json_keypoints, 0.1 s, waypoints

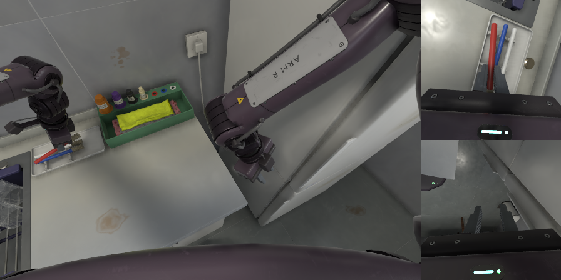R 362 -171 128, -8 -47 -88, 75 -61 26, 32. L 510 481 94, -5 41 -91, 81 55 21, 11. Base. Camera 127 -1 658, 56 -3 -83, -5 -100 0
{"right": {"points": [371.7, -114.9, 234.0, 342.6, -155.0, 121.5, 382.0, -186.9, 134.9]}, "left": {"points": [515.5, 431.0, 203.6, 522.3, 489.0, 97.6, 497.5, 472.1, 91.2]}, "base": [0.0, 0.0, 0.000]}

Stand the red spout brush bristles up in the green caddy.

{"right": {"points": [371.2, -115.2, 233.6, 341.7, -154.6, 121.0, 381.7, -187.2, 134.6]}, "left": {"points": [512.7, 428.7, 222.7, 525.8, 479.3, 113.8, 505.5, 461.9, 106.8]}, "base": [0.0, 0.0, -0.001]}
